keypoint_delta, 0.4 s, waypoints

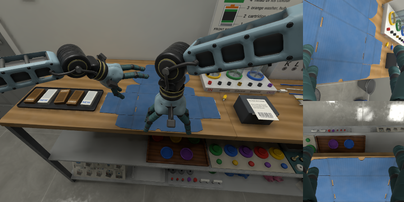R 50 372 272, 0 100 0, -100 0 7, 112, tips 19 -66 131, 19 66 131, -19 66 131, -19 -66 131. L -76 335 440, 56 68 47, 73 -67 10, 112, tips 19 66 131, 19 -66 131, -19 -66 131, -19 66 131. Base. Camera 1350, 0 70 72, 100 0 0

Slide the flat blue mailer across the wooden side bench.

R500500500499500500499500500 L482511519438584521372450562r500500500 B500500500
